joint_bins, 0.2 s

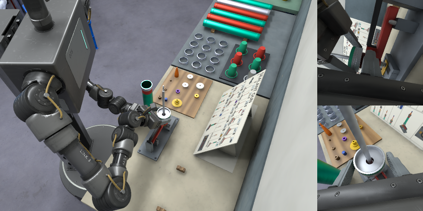R joints 42 36 -93 126 15 -58 -130, 443 -41 115, 63 52 -57, 64 -77 0, 73. L joints -22 -7 -34 99 5 7 73, 401 -55 79, 90 -43 0, 0 0 -100, 0. Torso joints 720. Base. Camera 472 -693 1109, -4 58 -82, 100 4 -2

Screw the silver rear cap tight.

128 128 128 128 128 128 128 187 128 128 128 128 128 128 128 0 128 128 128 128
